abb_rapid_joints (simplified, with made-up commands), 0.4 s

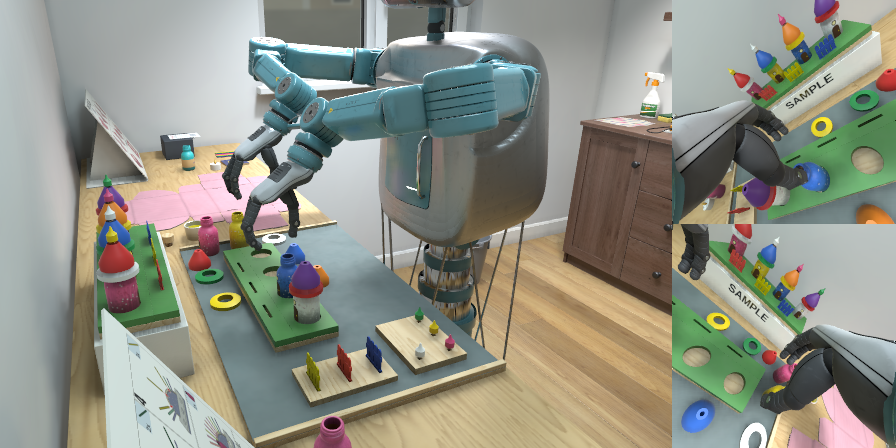R joints 106 22 -102 115 55 -82 99, 488 -38 169, 1 1 -100, 100 -1 1, 62, tips 15 8 125, 21 85 125, 4 85 125. L joints 106 42 -108 119 51 -77 97, 512 169 148, 0 -2 -100, -98 -20 0, 62, tips 15 -8 124, 21 -85 126, 4 -85 125. Torso joints 285. Base. Camera 753 1012 520, -37 -85 -37, -92 40 -1
T_ROB_R: MoveAbsJ [105.9,22.1,-102.3,114.6,54.7,-81.7,98.9], v10, fine, tool0;
T_ROB_R: g_MoveTo 62.0;
T_ROB_R: Set_thumb [14.9,8.0,124.5];
T_ROB_R: Set_index [21.0,84.9,125.3];
T_ROB_R: Set_middle [4.2,85.0,124.9];
T_ROB_L: MoveAbsJ [106.1,41.9,-107.6,118.8,51.3,-77.0,97.0], v10, fine, tool0;
T_ROB_L: g_MoveTo 61.9;
T_ROB_L: Set_thumb [15.2,-8.1,124.5];
T_ROB_L: Set_index [21.4,-85.4,125.7];
T_ROB_L: Set_middle [3.8,-84.7,125.2];
Set_torso [285.4];
Set_base [0.0,0.0,0.0];

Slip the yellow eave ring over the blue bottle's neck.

T_ROB_R: MoveAbsJ [105.7,22.1,-102.4,114.5,54.6,-81.6,98.9], v10, fine, tool0;
T_ROB_R: Set_thumb [14.8,8.1,124.5];
T_ROB_R: Set_index [21.0,85.3,125.2];
T_ROB_L: MoveAbsJ [105.7,44.2,-110.5,106.9,60.4,-47.4,54.7], v150, fine, tool0;
T_ROB_L: g_MoveTo 62.1;
T_ROB_L: Set_thumb [15.5,-7.7,124.5];
T_ROB_L: Set_index [21.3,-85.6,125.7];
T_ROB_L: Set_middle [3.8,-84.9,125.2];
Set_torso [286.6];
